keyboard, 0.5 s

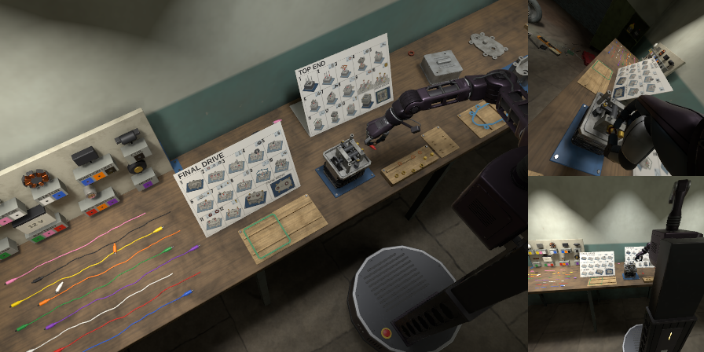R 331 1198 771, -1 100 -1, -96 -1 -29, 4, tips 15 27 90, 16 49 92, 6 37 54, -9 35 49, -18 34 44. Base. Camera 1407, -5 88 48, 100 5 0

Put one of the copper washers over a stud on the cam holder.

> a103 f12 w6 j1 x4
